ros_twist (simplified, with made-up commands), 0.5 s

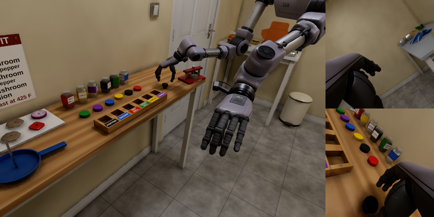R 571 -316 918, 1 0 -100, 86 -50 1, 59, tips 15 10 124, 24 84 125, 5 84 125, -14 85 122, -36 85 110. L 807 375 1060, 40 28 -88, -76 -44 -48, 96, tips 15 12 123, 26 -105 124, 5 -106 125, -16 -106 122, -40 -102 103. Base. Camera 1117 652 1383, -42 -75 -51, -89 45 8

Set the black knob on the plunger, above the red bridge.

right_twist: {linear: {x: 0.000, y: 0.001, z: -0.055}, angular: {x: -0.01, y: 0.02, z: 0.00}}
right_gripper: {position: 0.027}
right_thumb: {thumb_x: 0.000, thumb_y: 0.032, thumb_z: 0.000}
right_index: {index_x: -0.003, index_y: -0.033, index_z: 0.000}
right_middle: {middle_x: 0.000, middle_y: -0.034, middle_z: 0.000}
right_ring: {ring_x: 0.004, ring_y: -0.035, ring_z: 0.000}
right_little: {little_x: 0.006, little_y: -0.029, little_z: -0.001}
left_twist: {linear: {x: 0.000, y: 0.000, z: 0.000}, angular: {x: 0.00, y: 0.00, z: 0.00}}
left_gripper: {position: 0.096}
left_thumb: {thumb_x: 0.000, thumb_y: 0.000, thumb_z: 0.000}
left_index: {index_x: 0.000, index_y: 0.000, index_z: 0.000}
left_middle: {middle_x: 0.000, middle_y: 0.000, middle_z: 0.000}
left_ring: {ring_x: 0.000, ring_y: 0.000, ring_z: 0.000}
left_little: {little_x: 0.000, little_y: 0.000, little_z: 0.000}
cmd_vel: {linear: {x: 0.000, y: 0.000}, angular: {z: 0.000}}
